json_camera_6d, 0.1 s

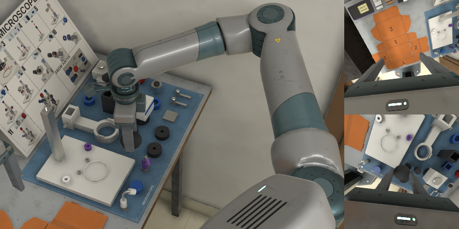R -108 61 1356, 0 64 77, 5 -77 64, 56. L -345 183 989, 0 64 76, 55 -64 54, 128. Base. Camera 1969, 0 -64 -77
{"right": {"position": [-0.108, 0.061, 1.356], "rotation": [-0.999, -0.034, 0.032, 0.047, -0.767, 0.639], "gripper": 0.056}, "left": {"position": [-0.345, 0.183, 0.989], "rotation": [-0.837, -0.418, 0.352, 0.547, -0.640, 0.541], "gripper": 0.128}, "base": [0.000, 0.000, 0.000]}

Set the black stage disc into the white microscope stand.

{"right": {"position": [-0.166, 0.098, 1.339], "rotation": [-0.995, -0.074, 0.066, 0.099, -0.764, 0.638], "gripper": 0.046}, "left": {"position": [-0.344, 0.184, 0.989], "rotation": [-0.837, -0.418, 0.352, 0.547, -0.640, 0.540], "gripper": 0.128}, "base": [0.000, 0.000, 0.000]}
